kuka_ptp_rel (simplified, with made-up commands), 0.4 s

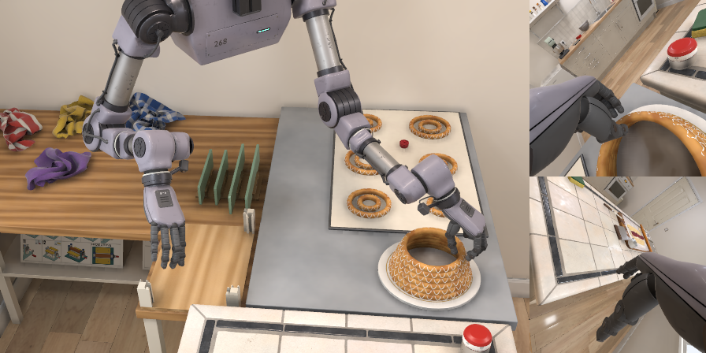R joints -20 22 135 -1 -79 9, 360 -379 252, 0 -29 -96, 100 0 0, 96, tips 15 -12 123, 26 105 124, 5 106 125, -16 106 122, -40 102 103. L joints 27 -4 55 -27 -52 42, 630 279 108, 1 0 -100, -87 -49 0, 20, tips 15 -29 125, 22 -65 126, 5 -64 125, -11 -40 66, -27 -37 59. Torso joints 717. Base. Camera 1443 -761 1253, -70 41 -59, 53 85 -3

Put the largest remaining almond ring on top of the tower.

L: PTP_REL {A1 -7.51, A2 0.68, A3 16.09, A4 2.28, A5 -8.24, A6 -3.74}
L: GRIP(20.1)
